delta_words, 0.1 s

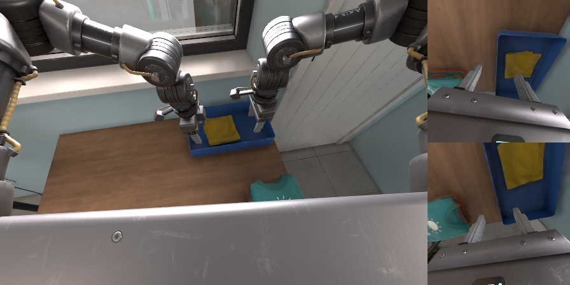R 147 510 366, 0 100 1, -18 -1 98, 62. L -54 514 329, 19 98 4, -1 -3 100, 72. Base. Camera 725, 0 88 48, 100 0 0

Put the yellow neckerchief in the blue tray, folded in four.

R right 14 up 18 near 23 tipaway 0 open 4 L left 16 up 16 near 27 tipnear 1 tipleft 2 open 3 B500500500
